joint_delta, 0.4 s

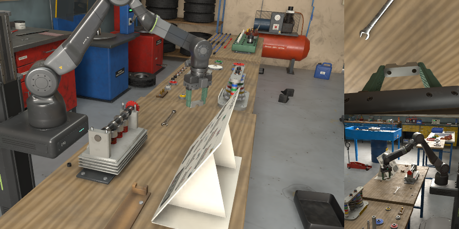R joints -29 48 66 0 66 69, 612 232 933, 0 0 -100, 65 76 0, 67. Torso joints 445. Base. Camera 840 -980 1400, -24 89 -40, 96 28 5

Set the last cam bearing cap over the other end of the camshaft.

R536379658502466624490 B500500500
